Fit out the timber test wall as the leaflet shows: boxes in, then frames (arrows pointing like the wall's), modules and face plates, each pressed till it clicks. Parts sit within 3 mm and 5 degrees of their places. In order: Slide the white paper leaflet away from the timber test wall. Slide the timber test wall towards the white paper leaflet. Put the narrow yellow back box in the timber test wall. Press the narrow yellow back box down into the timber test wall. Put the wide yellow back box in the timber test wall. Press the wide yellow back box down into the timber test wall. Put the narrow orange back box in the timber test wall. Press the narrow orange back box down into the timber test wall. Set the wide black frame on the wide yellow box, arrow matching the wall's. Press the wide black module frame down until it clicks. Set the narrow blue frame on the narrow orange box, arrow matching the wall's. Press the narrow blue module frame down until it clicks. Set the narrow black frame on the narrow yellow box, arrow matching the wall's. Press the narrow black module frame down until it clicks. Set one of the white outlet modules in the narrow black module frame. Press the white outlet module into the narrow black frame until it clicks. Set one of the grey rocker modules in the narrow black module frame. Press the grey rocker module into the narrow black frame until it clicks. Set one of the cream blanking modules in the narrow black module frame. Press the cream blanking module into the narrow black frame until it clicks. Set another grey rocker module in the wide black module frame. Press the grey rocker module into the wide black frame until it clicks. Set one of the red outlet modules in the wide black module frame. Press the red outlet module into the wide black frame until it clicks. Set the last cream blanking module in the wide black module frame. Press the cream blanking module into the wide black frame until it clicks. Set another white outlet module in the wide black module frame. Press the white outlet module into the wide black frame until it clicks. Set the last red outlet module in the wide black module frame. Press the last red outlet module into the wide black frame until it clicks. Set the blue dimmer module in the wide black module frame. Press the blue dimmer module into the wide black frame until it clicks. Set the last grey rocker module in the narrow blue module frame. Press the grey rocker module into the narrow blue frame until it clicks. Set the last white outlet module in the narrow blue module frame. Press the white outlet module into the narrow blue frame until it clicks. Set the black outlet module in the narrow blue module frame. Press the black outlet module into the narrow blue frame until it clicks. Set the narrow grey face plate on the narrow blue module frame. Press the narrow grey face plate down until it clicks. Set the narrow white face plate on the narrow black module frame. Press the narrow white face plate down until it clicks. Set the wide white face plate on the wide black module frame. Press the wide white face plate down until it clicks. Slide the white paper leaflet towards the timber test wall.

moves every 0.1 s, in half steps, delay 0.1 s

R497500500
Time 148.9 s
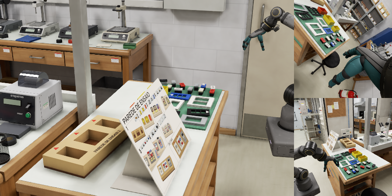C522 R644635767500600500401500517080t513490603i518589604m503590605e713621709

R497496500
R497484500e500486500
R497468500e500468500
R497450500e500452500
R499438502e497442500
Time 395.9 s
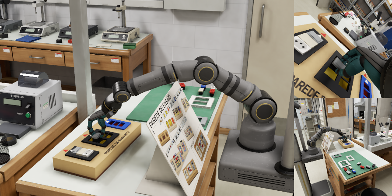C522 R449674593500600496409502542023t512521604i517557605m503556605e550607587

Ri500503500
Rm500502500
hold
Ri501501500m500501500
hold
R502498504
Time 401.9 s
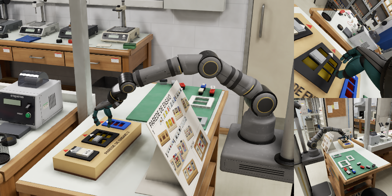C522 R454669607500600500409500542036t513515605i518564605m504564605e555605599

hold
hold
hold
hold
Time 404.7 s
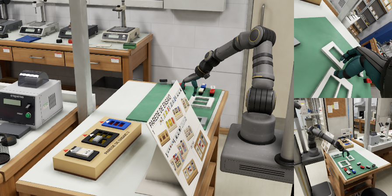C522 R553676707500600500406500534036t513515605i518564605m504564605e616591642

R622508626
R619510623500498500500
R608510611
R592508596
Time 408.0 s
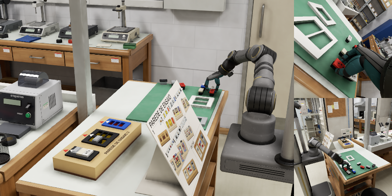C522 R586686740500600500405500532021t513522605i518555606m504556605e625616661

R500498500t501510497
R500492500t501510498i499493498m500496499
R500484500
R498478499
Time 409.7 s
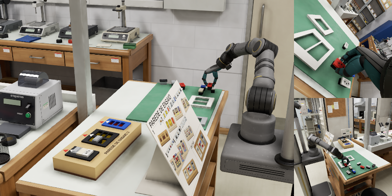C522 R578674733500600501405500532019t513523604i518555605m504555605e623603653

R378492377
R378492374
R378492374497502500500
R378492372
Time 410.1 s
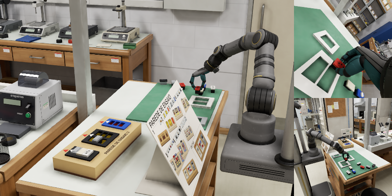C522 R561673716500600501406500533019t513523604i518555605m504555605e619594646

R378492372497504500500
R378492372
R379492373500504500500
R381492371
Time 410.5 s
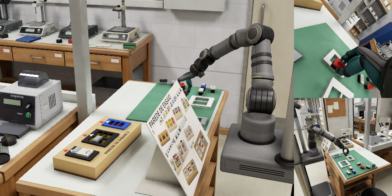C522 R539672693500600500406500535019t513523604i518555605m504555605e608585635

R381492371500502500500
R382490370500502500500
R382490370499504502500
R383490368
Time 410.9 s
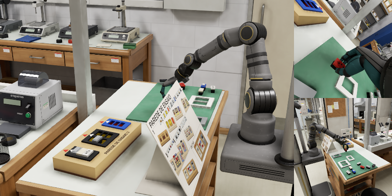C522 R522671675501600500407501536019t513523604i518555605m504555605e600583628

R383490368499504502500
R383490365
R384490364500504500500
R385490362
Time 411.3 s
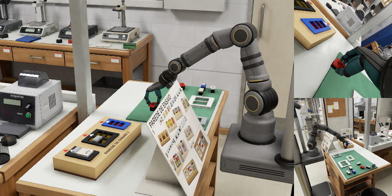C522 R501669651501600500408501538019t513523604i518555605m504555605e587583618

R385490362500504500500
R388490362e429530457
R388490362499504502500e426538458
R391490362e425544456
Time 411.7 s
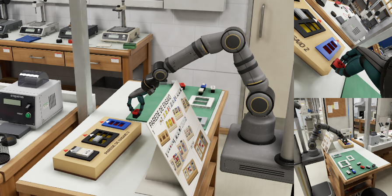C522 R482668630501600500408501540019t513523604i518555605m504555605e575587610

R394492364e423552452
R406494374e429556455
R423500395499502502500
R447512429
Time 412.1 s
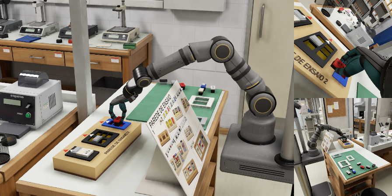C522 R467667611501600500409501541019t513523604i518555605m504555605e566594605

R469522459
R486524483
R495520493
hold
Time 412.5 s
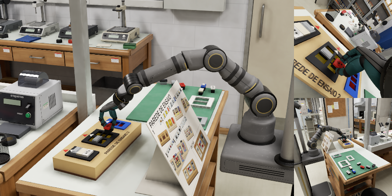C522 R460669601501600499409501542019t513523604i518555605m504555605e559600601

hold
hold
hold
hold
hold
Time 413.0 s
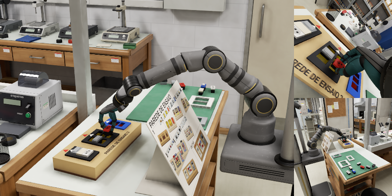C522 R459671601501600499409501542019t513523604i518555605m504555605e559601601

R502498504
hold
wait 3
R503502503503500500500
R502506504504500498500
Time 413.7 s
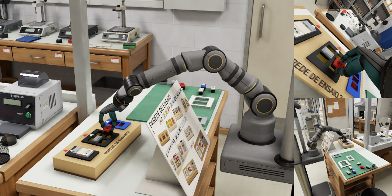C522 R460671601501600499409501542019t513523604i518555605m504555605e559600601

R503508503t501510497m500498500
R500510503
R502508501
R502508501
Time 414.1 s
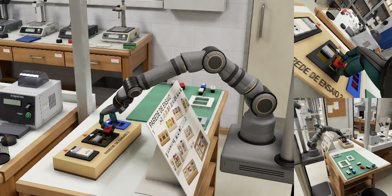C522 R460672601501600501409501542019t513524604i518555605m503556605e559601600

R502508501
R500508503
R500508503
R500506503
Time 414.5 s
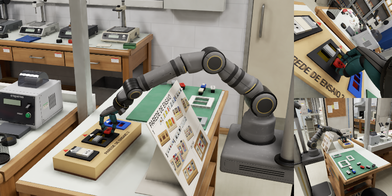C522 R460674601501600501409501542019t513524604i518555605m503556605e559601600

R502504501
hold
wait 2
Rt500505499i500496499m500498499
R500498503t500499500i500499500m500499500
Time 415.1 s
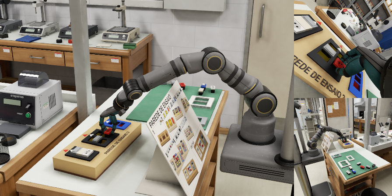C522 R460674601501600501409501542019t513524604i518555605m503556605e558601600

Ri500501500m500501500
Rt500499500i500502500m500502500
Rt500498500i500502500m500503500
Rt500497500i500503500m500503500
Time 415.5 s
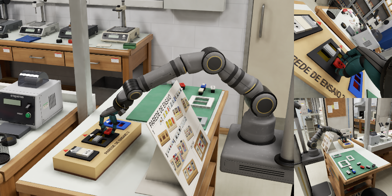C522 R460674601501600501409501542022t513522604i518557605m503557606e558601600

Rt500497500i500503500m500503500
R500498500
hold
Rt500499500
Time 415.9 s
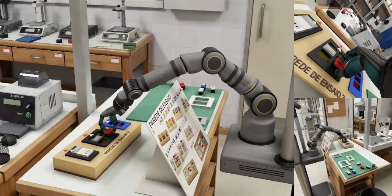C522 R460674601501600501409501542028t513519604i518560605m503560606e558601600

hold
R500498503
R500488503
R500476503
R502472501
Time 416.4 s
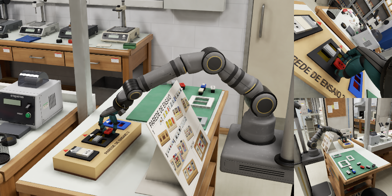C522 R460673601501600501409501542029t512519604i518560605m503561606e559601600

R502476501t500502500i500497500m500497500
Rt500508500i500492500m500491500
R499492502t500511500i500488500m500488500
Rt500505500i500495500m500497500
